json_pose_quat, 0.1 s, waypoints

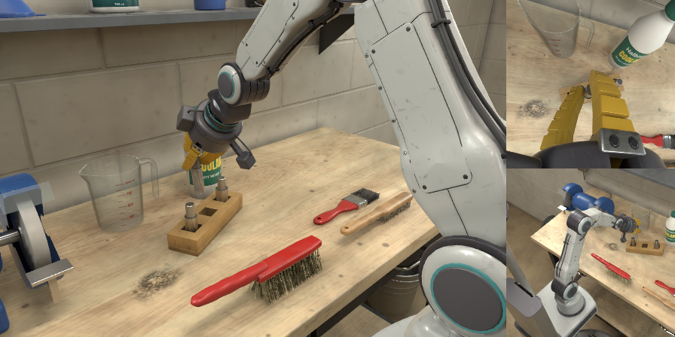R 615 -18 182, 69 -2 -73, 33 -88 34, 19. Camera -26 385 480, 69 -61 -40, -66 -75 -1
{"arm": {"position": [0.615, -0.018, 0.182], "rotation": [0.102, 0.901, 0.225, 0.356], "gripper": 0.019}}

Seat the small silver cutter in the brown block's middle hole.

{"arm": {"position": [0.625, -0.040, 0.169], "rotation": [0.122, 0.886, 0.204, 0.399], "gripper": 0.011}}
